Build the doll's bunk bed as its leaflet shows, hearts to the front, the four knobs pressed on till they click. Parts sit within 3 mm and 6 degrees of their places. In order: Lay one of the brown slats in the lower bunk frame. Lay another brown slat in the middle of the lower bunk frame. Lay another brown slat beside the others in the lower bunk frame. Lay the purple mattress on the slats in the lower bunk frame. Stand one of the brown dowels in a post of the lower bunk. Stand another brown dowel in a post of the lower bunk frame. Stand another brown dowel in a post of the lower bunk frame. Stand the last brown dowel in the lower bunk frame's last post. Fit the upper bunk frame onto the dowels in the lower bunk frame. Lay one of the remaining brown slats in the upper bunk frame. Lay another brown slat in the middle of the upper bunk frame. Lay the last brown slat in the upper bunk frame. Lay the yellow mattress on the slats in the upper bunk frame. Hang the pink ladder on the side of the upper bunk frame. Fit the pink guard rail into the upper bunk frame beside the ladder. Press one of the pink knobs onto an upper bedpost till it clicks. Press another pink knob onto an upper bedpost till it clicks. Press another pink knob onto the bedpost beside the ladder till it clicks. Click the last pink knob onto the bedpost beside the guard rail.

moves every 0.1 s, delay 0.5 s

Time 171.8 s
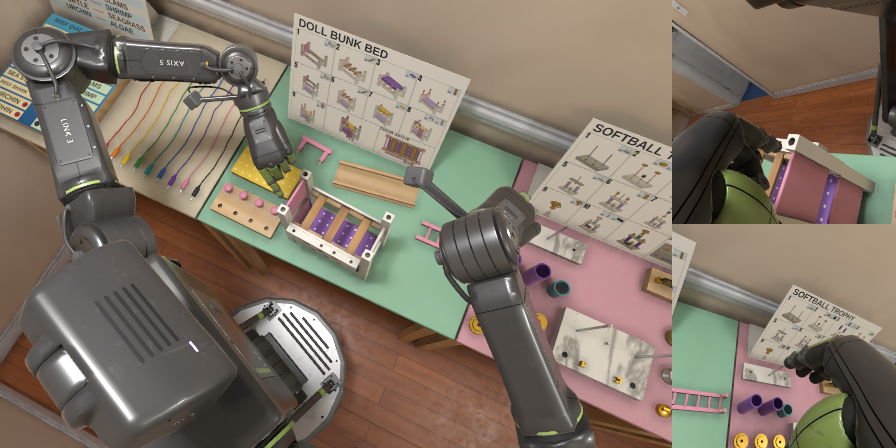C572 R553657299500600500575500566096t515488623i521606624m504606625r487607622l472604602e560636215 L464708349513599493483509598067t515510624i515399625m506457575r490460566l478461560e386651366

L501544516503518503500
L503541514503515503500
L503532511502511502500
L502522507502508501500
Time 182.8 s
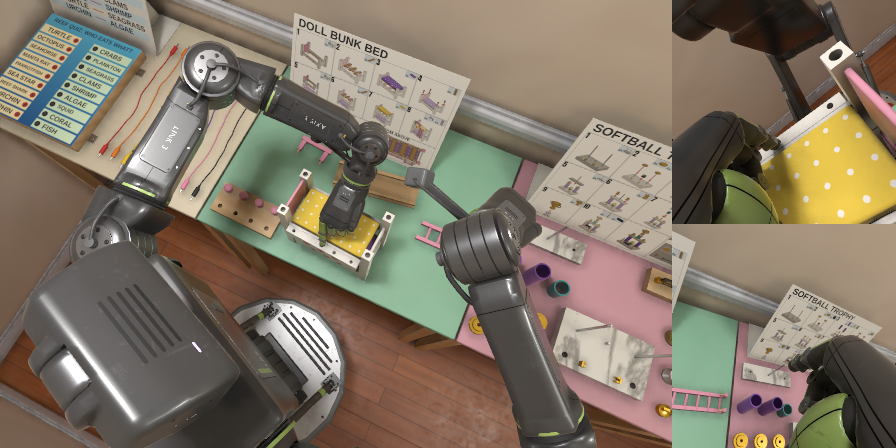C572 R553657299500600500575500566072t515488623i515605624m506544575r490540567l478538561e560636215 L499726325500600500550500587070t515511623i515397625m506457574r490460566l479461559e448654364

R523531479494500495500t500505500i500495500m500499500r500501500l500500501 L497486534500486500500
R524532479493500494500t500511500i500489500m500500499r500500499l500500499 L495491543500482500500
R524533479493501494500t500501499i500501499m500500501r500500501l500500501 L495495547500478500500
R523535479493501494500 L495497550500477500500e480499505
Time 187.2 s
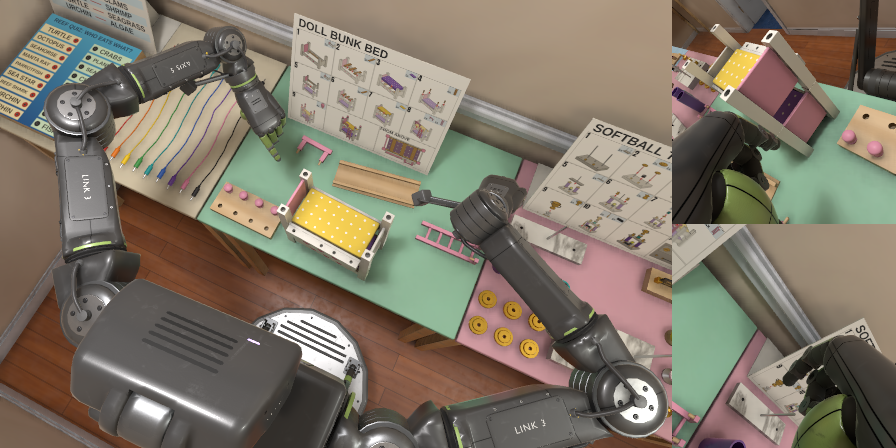C572 R574701320529595486542501591044t515507625i515587625m506544575r490540566l478539560e592657240 L459721373500600500442500582070t515511623i515397625m506457574r490460566l479461559e397654344

R500507499e500508501 L500507499e502508500
R500514499e500516501 L500514499e502516500
R500520499e500522501 L500520499e502523501
R500522499e500521501 L500522499e502523501
R499521499e500520501 L499522499e502521501
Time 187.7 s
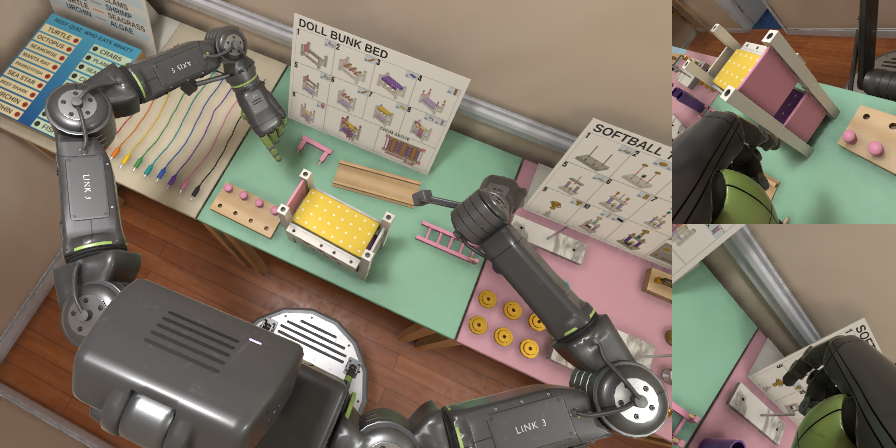C572 R574702320529595486542501591044t515507625i515587625m506544575r490540566l478539560e592657240 L459721372500600500443500582070t515511623i515397625m506457574r490460566l479461559e397654344

R499519499e500519501 L499520499e502519500
R499518499e500520501 L500518499e502520500
R500519499e500521501 L500519499e501522500
R500519499e500520501 L499518499e501521500
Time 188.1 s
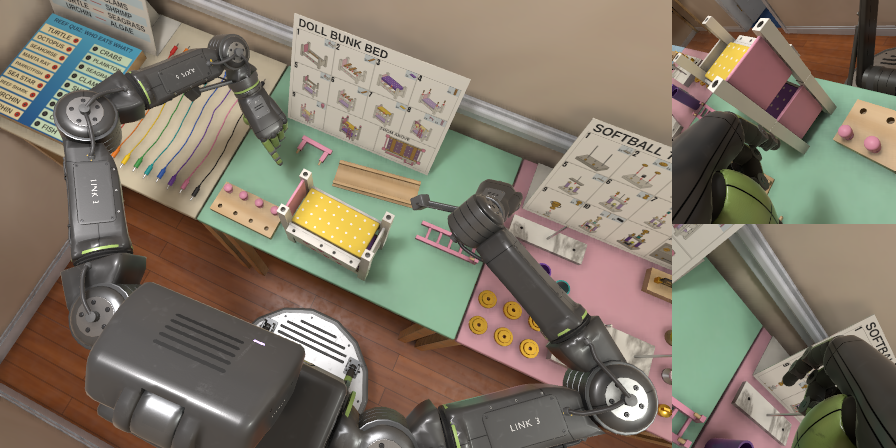C572 R574709320529595486542501591044t515507625i515587625m506544575r490540566l478539560e592665240 L459728372500600500443500582070t515511623i515397625m506457574r490460566l479461559e397663345

R500519499e500520501 L499518499e501520500
R499519499e500521501 L500519499e501521500
R500518499e500520501 L500519499e502521500
R500517499e500520501 L500517499e501520500
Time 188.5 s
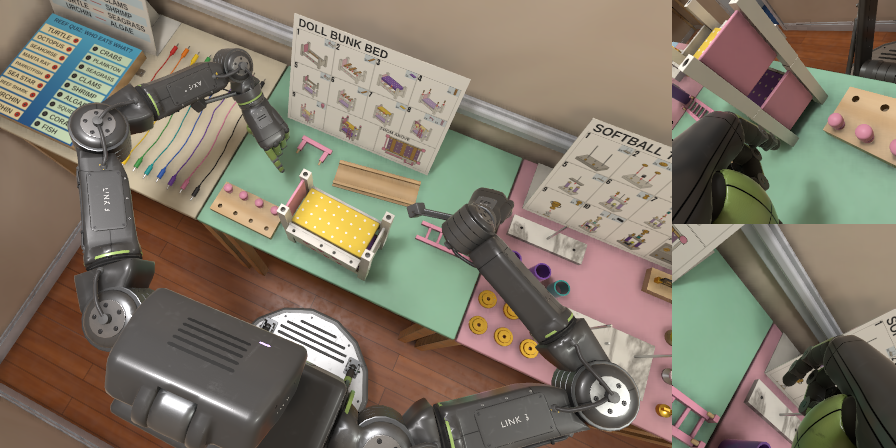C572 R574719320529595486542501591044t515507625i515587625m506544575r490540566l478539560e592674240 L459738372500600500443500582070t515511623i515397625m506457574r490460566l479461559e397672345

R500511499e500516501 L500511499e501516500
hold
R499499500
R499499500
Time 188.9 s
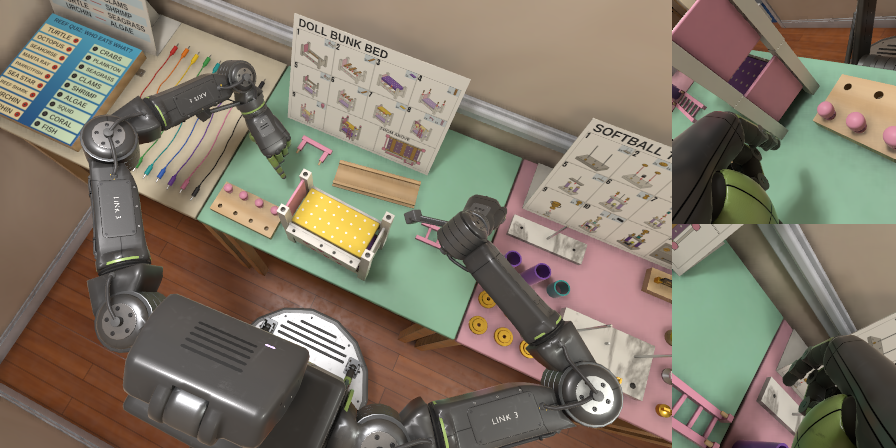C572 R574728320529595486542501591044t515507625i515587625m506544575r490540566l478539560e592683240 L459747372500600500442500582070t515511623i515397625m506457574r490460566l479461559e397681345

hold
hold
R504505498500500499500
R508512496500500498500
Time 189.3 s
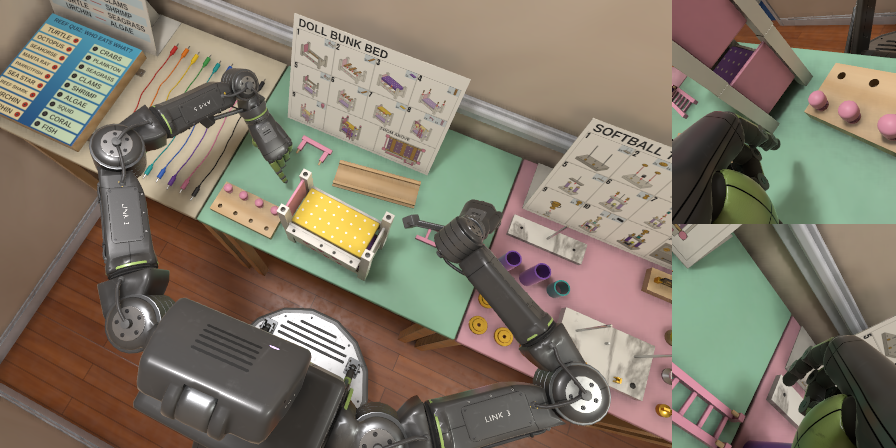C572 R574731320529595486542501591044t515507625i515587625m506544575r490540566l478539560e592687240 L459751372500600500442500582070t515511623i515397625m506457574r490460566l479461559e397685344

R513521494499500497500
R517528494498500496500
R517532495498500495500
R514533495498500495500
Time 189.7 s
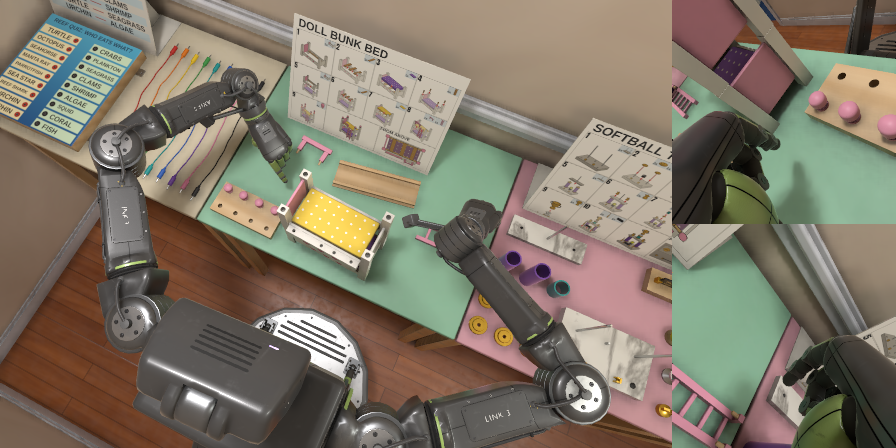C572 R574732320529595486542501591044t515507625i515587625m506544575r490540566l478539560e592687240 L459751372500600500442500582070t515511623i515397625m506457574r490460566l479461559e397685344

R508526496499500496500
R504517498500500497500
R501508499
hold
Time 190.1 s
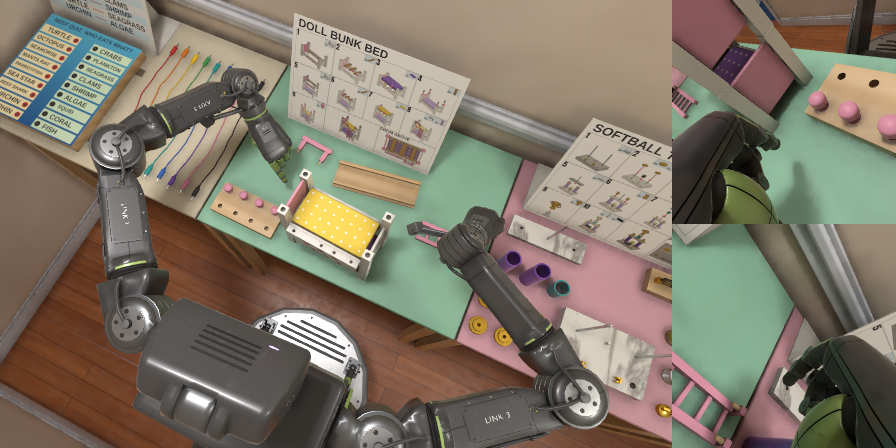C572 R581742318534593484542501591044t515507625i515587625m506544575r490540566l478539560e593692237 L459751372500600500442500582070t515511623i515397625m506457574r490460566l479461559e397685344

hold
R499506499
R499514499501500501500
R500521499
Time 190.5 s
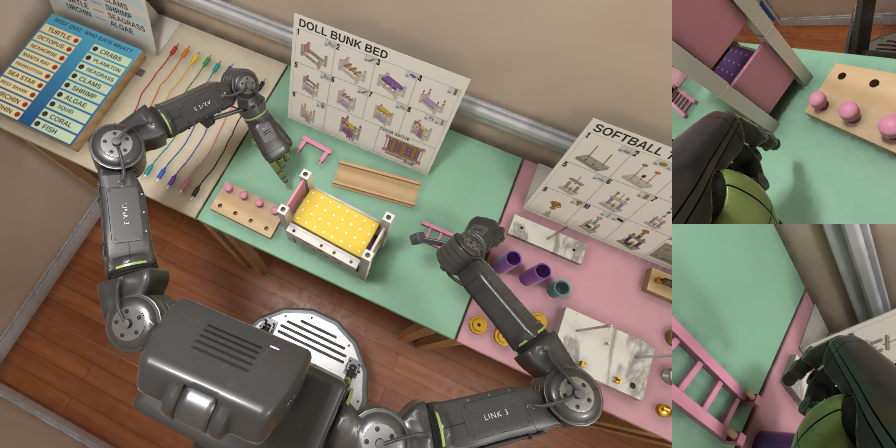C572 R584753317538591482542500591044t515507625i515587625m506544575r490540566l478539560e593695237 L459751372500600500443500582070t515511623i515397625m506457574r490460566l479461559e397685344

R501524498501499501500
R502520498
R503514497
R502507498
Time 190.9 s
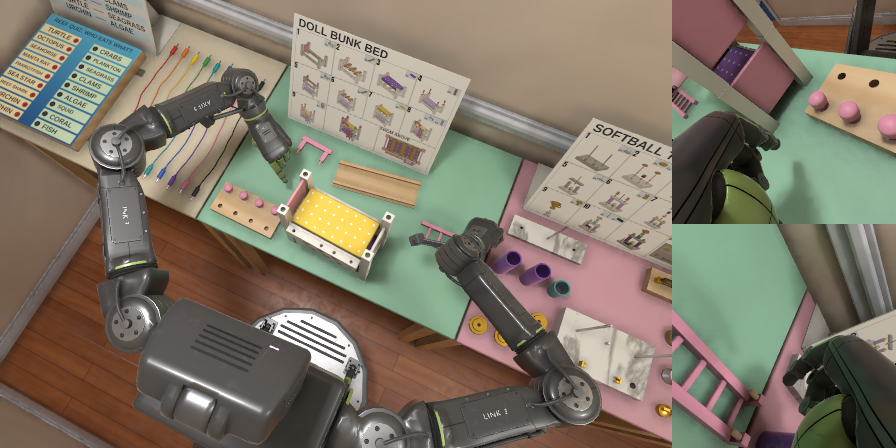C572 R584755317538591482542500591044t515507625i515587625m506544575r490540566l478539560e593697237 L459751372500600500443500582070t515511623i515397625m506457574r490460566l479461559e397685344

hold
Rt500505500i499493501
hold
Rt501505500i500494500
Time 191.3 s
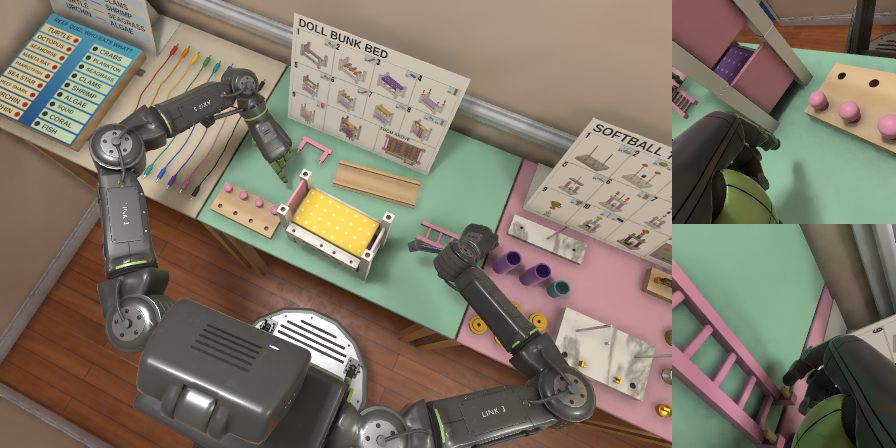C572 R585764317537591484541499591044t515507625i515587625m506544575r490540566l478539560e593700236 L459751372500600500442500582070t515511623i515397625m506457574r490460566l479461559e397685344

Rt501504500i500496500
Ri500495500
Rt501504500i500495500
Rt502504500i501495500
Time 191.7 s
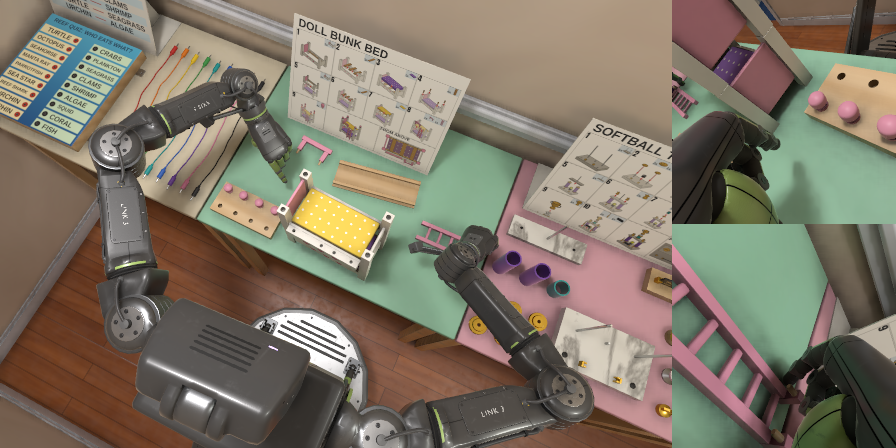C572 R585765317537591484542499591042t514508624i515584625m506544575r490540566l478539560e593700237 L459751372500600500442500582070t515511623i515397625m506457574r490460566l479461559e397685344

Rt502505500i501494500
Ri501494500
Rt501500500i500499500
Rt501505500i501495499m500500498r500500499l500500499
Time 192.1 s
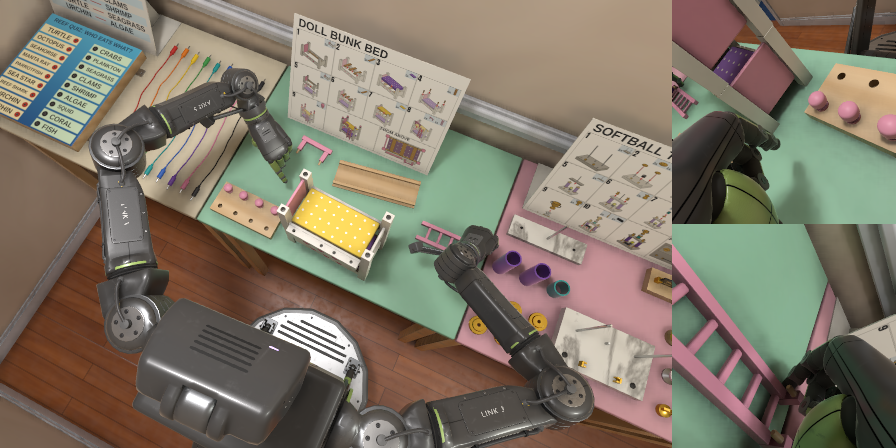C572 R585765317537591484541499591036t513511624i514579626m506544575r490540566l478539560e593700236 L459751372500600500443500582070t515511623i515397625m506457574r490460566l479461559e397685344

Rm500500497r500500497l501500497
Rt502506500i501494499m500500497
Rm500500497r500500497l501500497
Rm500500497r500500497l500500498
hold
Rm500500497r500501498l500501498
R500496499501500503500
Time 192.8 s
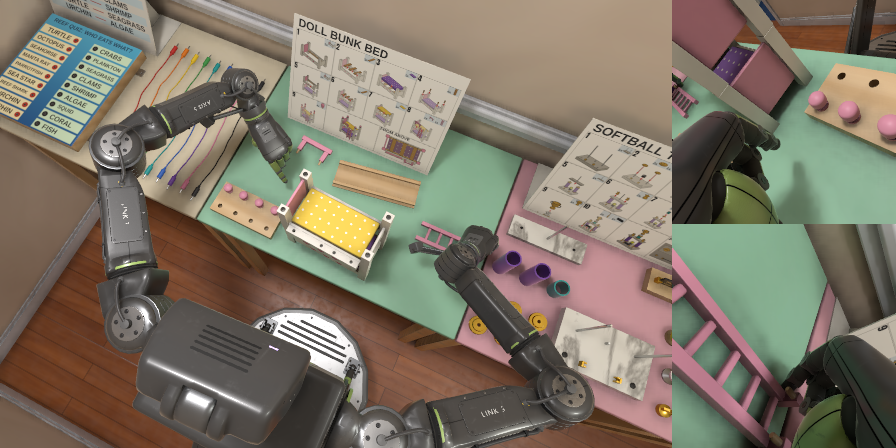C572 R585765317537591484542499591033t514512624i515576625m506544572r490540564l479539558e593700236 L459751372500600500443500582070t515511623i515397625m506457574r490460566l479461559e397685344

R501489498503500507500
R503478498506500513500
R503467497509500519500 L499499499
R504461497511500523500
R504459497512500525500t499506500r500501499
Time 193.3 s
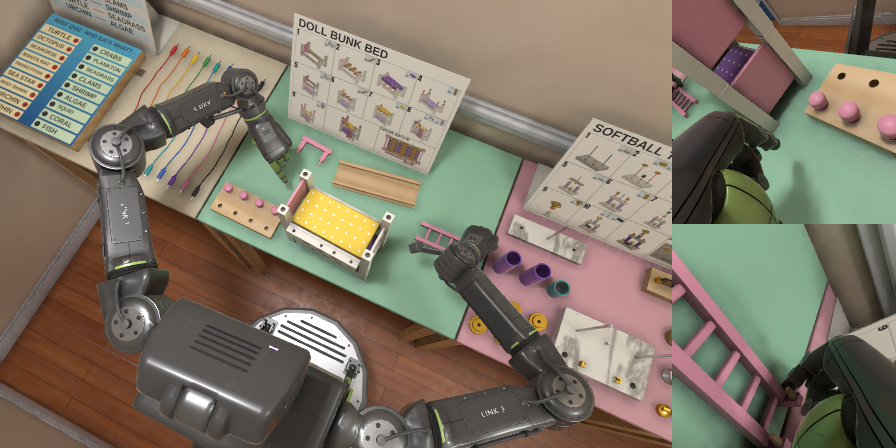C572 R585765317537592484542499591033t514512624i515576625m506544568r490540561l479540555e593700236 L459751372500600500442500582070t515511623i515397625m506457574r490460566l479461559e397685344

R504458497512500526500
R504459497511500526500
R504459498512500526500
R504461498512500526500
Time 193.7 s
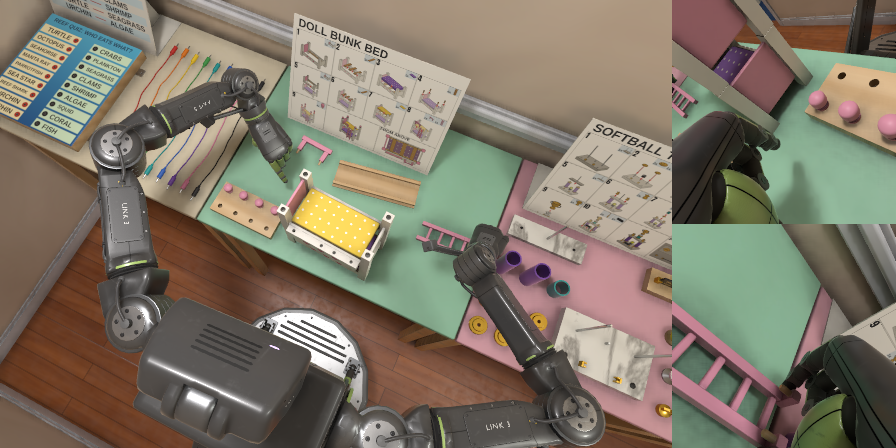C572 R586755316515599494542500591033t515512624i515576625m506544567r490541560l479540554e595696223 L459751372500600500443500582070t515511623i515397625m506457574r490460566l479461559e397685344

R503460497511500524500
R502459498508501520500
R499455498503505513500
R495449498498509505500
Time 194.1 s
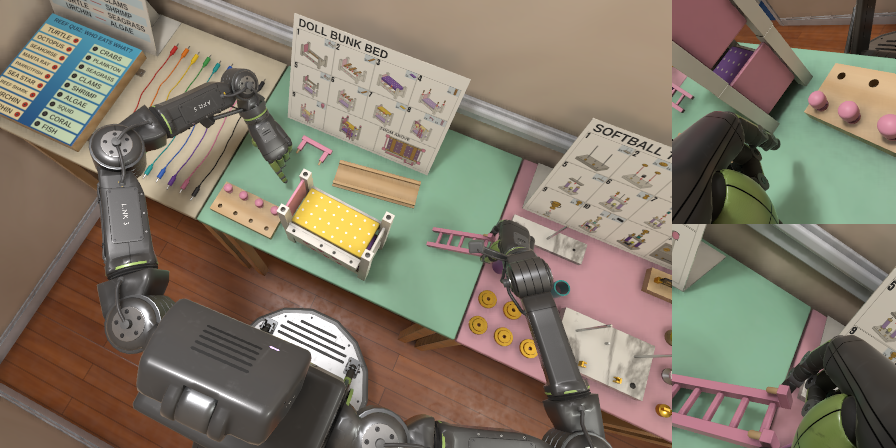C572 R586737316476597511542500591032t514513625i515576625m506544567r490542560l479540554e594693210 L459751372500600500442500582070t515511623i515397625m506457574r490460566l479461559e397685344

R491445497494511499500e501485512
R486445495491513497500e501480516
R480449492491514497500
R473454488492515497500
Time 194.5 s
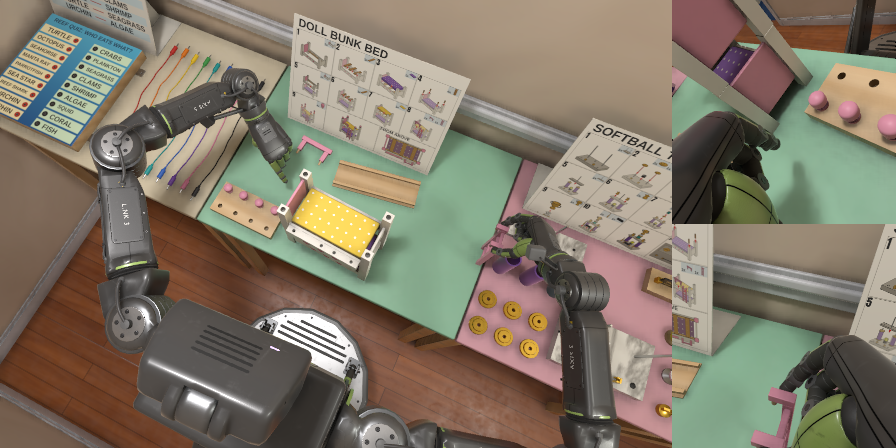C572 R587719316448582525544501590032t514513625i515576625m506544567r490542560l479540554e593692207 L459751372500600500442500582070t515511623i515397625m506457574r490460566l479461559e397685344

R465465485492516497500
R457477482491516497500
R452490480491516497500
R450502479492518496500
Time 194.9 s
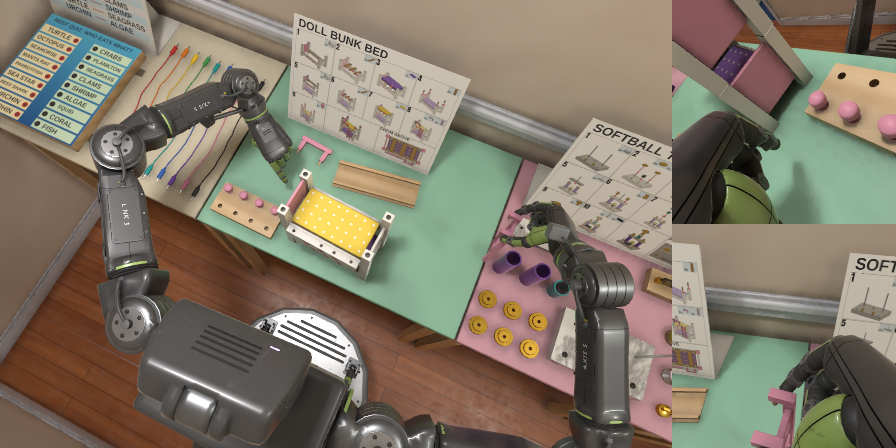C572 R583696314453584526559508580032t514513625i515576625m506544567r490542560l479540554e594685212 L459751372500600500442500582070t515511623i515397625m506457574r490460566l479461559e397685344

R449511478492519496500e493475524
R450517479492519497500e488468526
R450519479493520497500e481458526
R450520478494520496500e472448526
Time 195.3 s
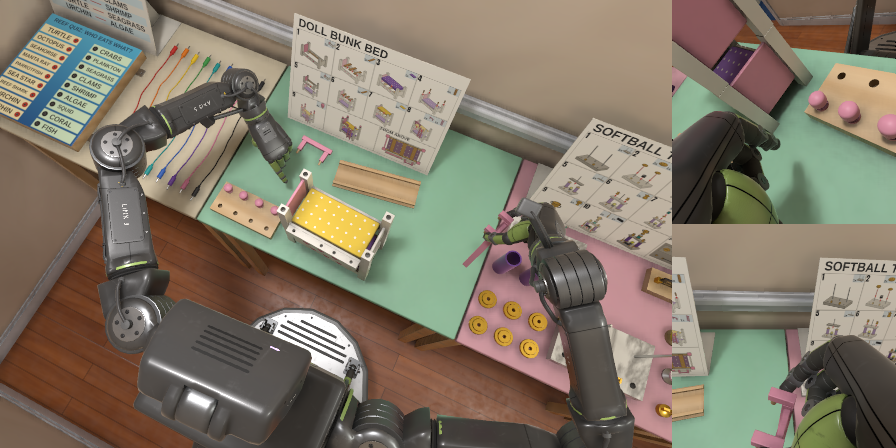C572 R567683307463589526577514562032t514513625i515576625m506544567r490542560l479540554e593676220 L459751372500600500443500582070t515511623i515397625m506457574r490460566l479461559e397685344

R450520478495520496500e462443527
R451521478495520497500e455448533
R451522478495520497500e449456539
R451522479496520497500e442463542
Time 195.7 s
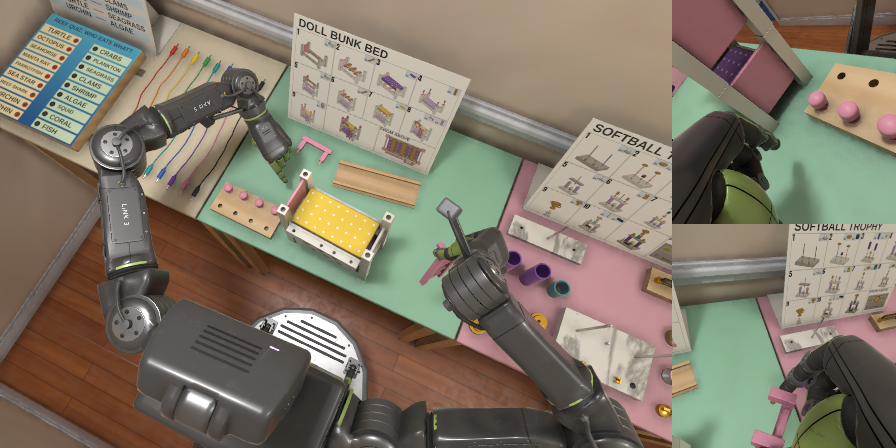C572 R546689298475593526592515535032t514513625i515576625m506544567r490542560l479540554e587662230 L459751372500600500443500582070t515511623i515397625m506457574r490460566l479461559e397685344

R451522480497519497500e436470540
R451524482498518497500e432477537
R454525487499517498500
R461524495499514499500
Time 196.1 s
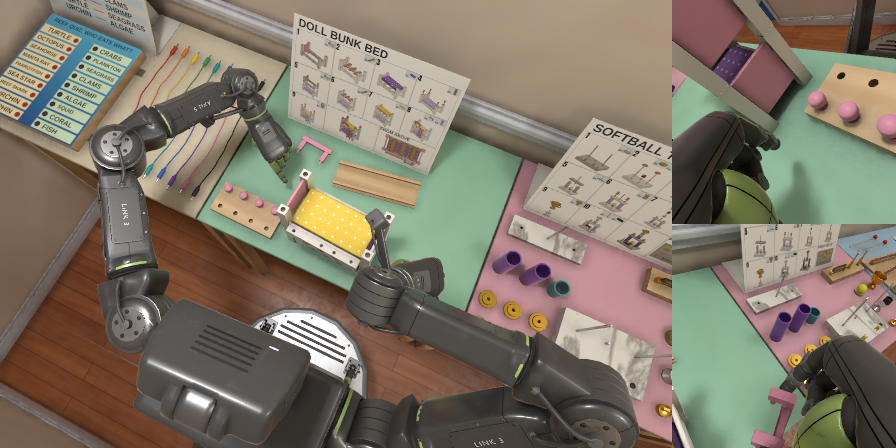C572 R526698289489596525599510504032t514513625i515576625m506544567r490542560l479540554e569639244 L459751372500600500443500582070t515511623i515397625m506457574r490460566l479461559e397685344

R471521505499512499500e460509531
R482519515499510499500e480521536
R495515525500509499500e499531538
R506512533501509499500e514538536
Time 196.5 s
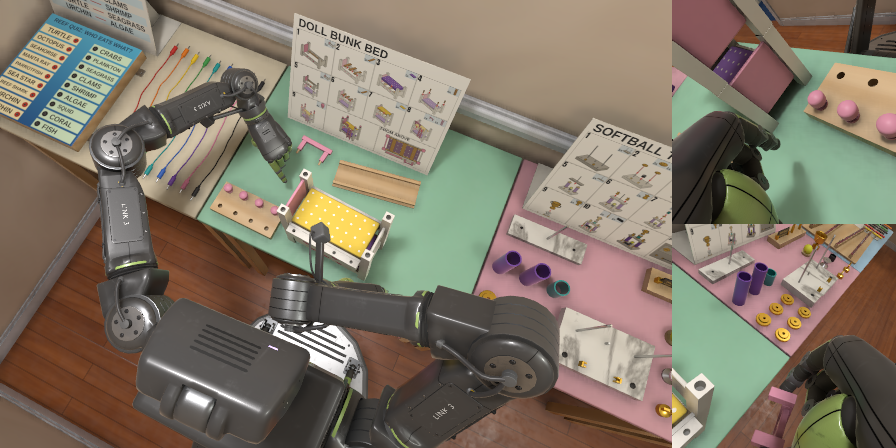C572 R505708282503597524597503476032t514513625i515576625m506544567r490542560l479540554e539628260 L459751373500600500443500582070t515511623i515397625m506457574r490460566l479461559e397685344

R511509532501507499500e518538530
R511507523e517531520
R508504513501501500500e512520511
R503502504
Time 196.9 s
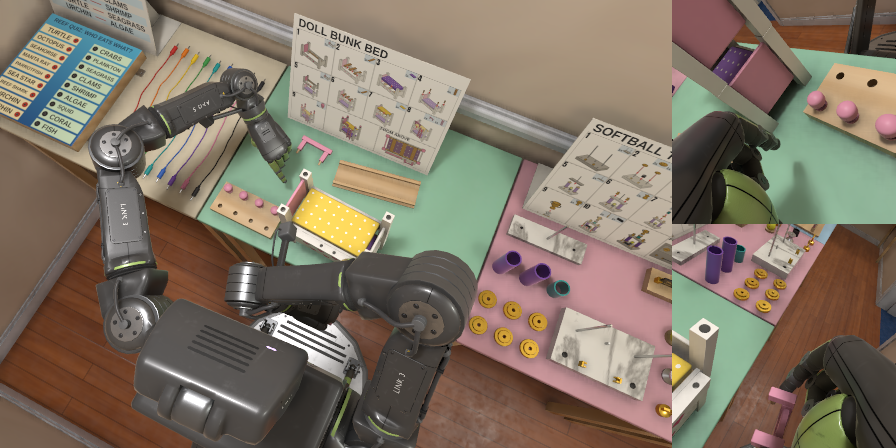C572 R494717286510597522591500459032t514513625i515576625m506544567r490542560l479540554e529636275 L459751372500600500442500582070t515511623i515397625m506457574r490460566l479461559e397685344

hold
hold
R501499499
hold
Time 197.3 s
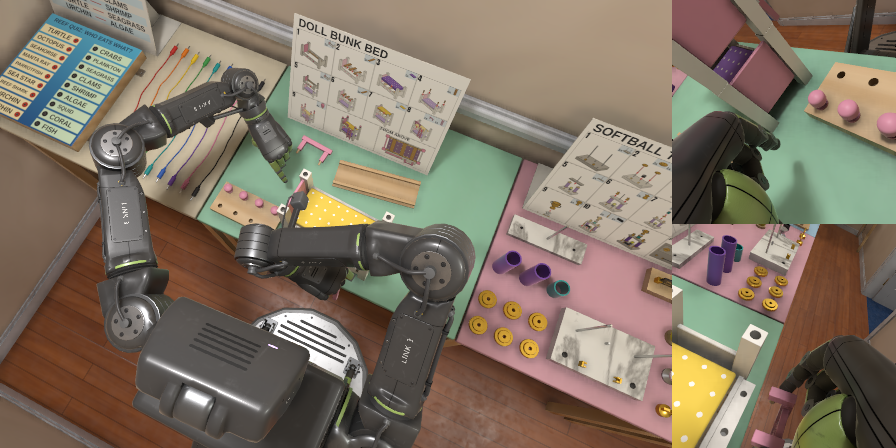C572 R499721299513597522587500451032t514513625i515576625m506544567r490542560l479540554e537650284 L459751373500600500443500582070t515511623i515397625m506457574r490460566l479461559e397685344

hold
R501499498
hold
hold
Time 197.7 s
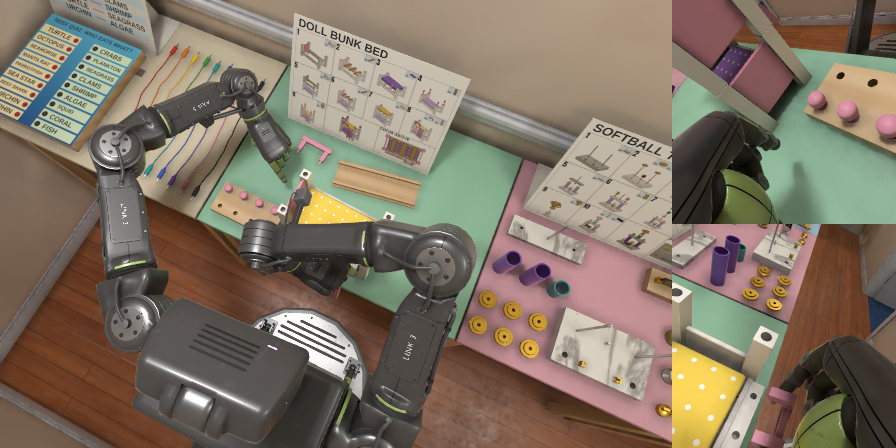C572 R499721299513597523587500451032t514513625i515576625m506544567r490542560l479540554e537650285 L459751372500600500442500582070t515511623i515397625m506457574r490460566l479461559e397685344

R501499499t502508499i501493499
R502501500502500499500t502512499i501489499m500501499r500500499l500500499e500503502
R503502501505500497500t502514498i501487498m500501498r500501498l500501498e499506504
R503502501507501496500t501514498i501486498m500500497e498507505
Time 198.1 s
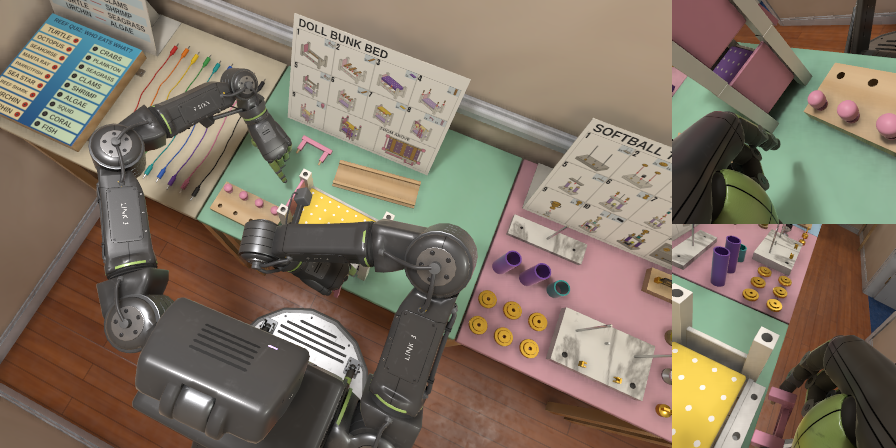C572 R499721299513597523587500451032t514513625i515576625m506544567r490542560l479540554e537650285 L459751373500600500443500582070t515511623i515397625m506457574r490460566l479461559e397685344

R502503501507501497500m500500497r500501498l500501498
R502503501506500497500t500514498r499501498
R503502502506500496500e495503503
R503502502507501496500e497507505
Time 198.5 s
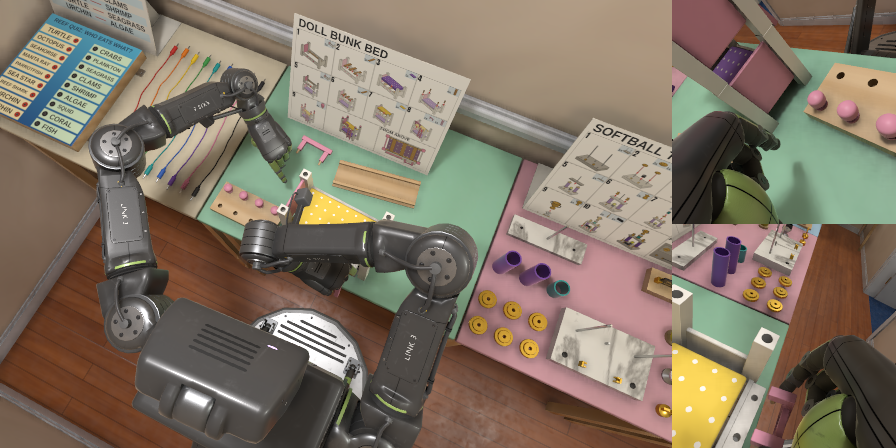C572 R500721300514596525587500451032t515513625i515576625m506544567r490542559l478540554e537651285 L459751372500600500443500582070t515511623i515397625m506457574r490460566l479461559e397685344

R502502501505501498500
R501501499502500499500
R501501498
R500503498e501507504
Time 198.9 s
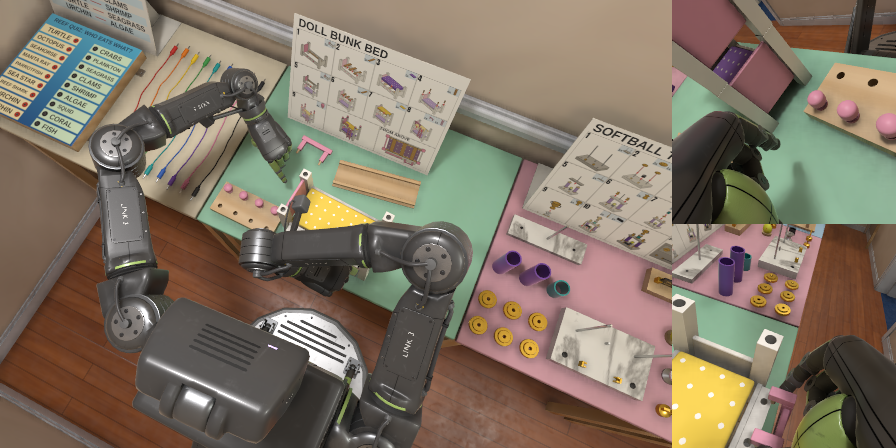C572 R501723301519592534587500451032t515514624i515576625m506544563r490543557l478542552e535652287 L459751373500600500443500582070t515511623i515397625m506457574r490460566l479461559e397685344

R500504499e502511506
R501505499e501509505
R501505499
R500505499
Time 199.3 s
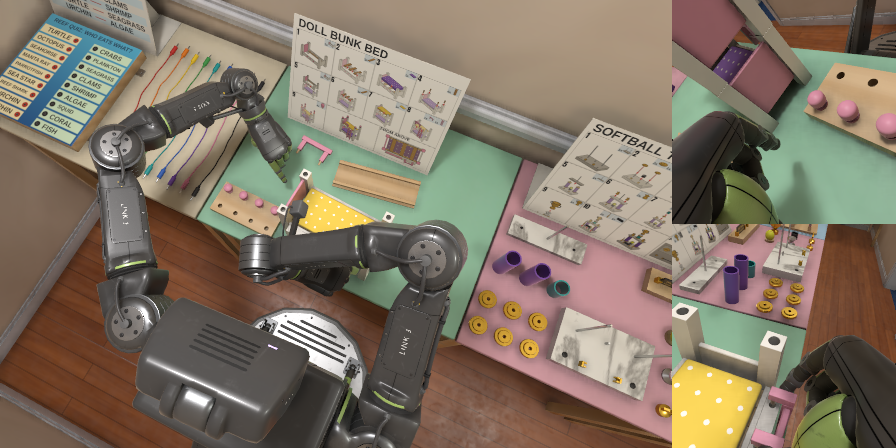C572 R502724302523589539587500450032t515514624i515576625m506544563r489543556l478542551e534654288 L459751373500600500442500582070t515511623i515397625m506457574r490460566l479461559e397685344

R500503498
R501499499
hold
hold
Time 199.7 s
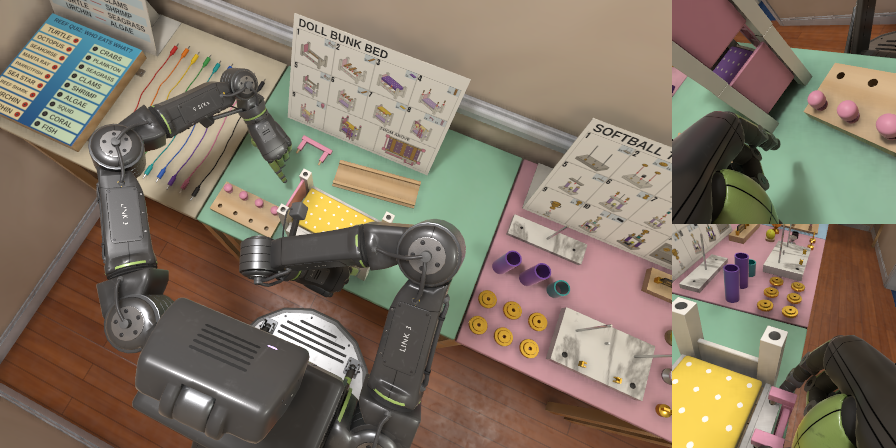C572 R502726302523589539587500450032t514513624i515575625m506544563r489543556l478542551e535657290 L459751373500600500442500582070t515511623i515397625m506457574r490460566l479461559e397685344

hold
hold
hold
Rt500510499i501490499
